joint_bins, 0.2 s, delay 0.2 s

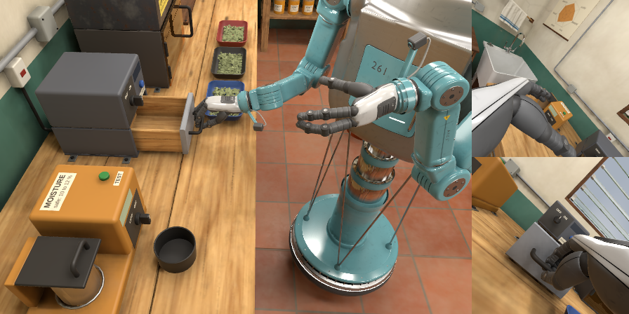R joints -4 12 -6 119 -49 -67 61, 451 -380 53, 40 -41 -82, 57 -58 57, 0, tips 16 42 123, 22 57 125, 5 55 125. L joints 31 -4 -23 138 11 -83 91, 461 -4 363, 34 -93 -17, -93 -36 8, 96, tips 15 12 123, 21 -106 124, 4 -106 125. Torso joints 355. Camera 920 283 754, -47 -51 -72, -74 67 0

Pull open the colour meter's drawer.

128 128 128 128 128 128 128 75 127 127 128 127 127 128 127 130 128 128 128 128 128 128 128 128 255 128 128 128 128 128 128 128 128 128 128
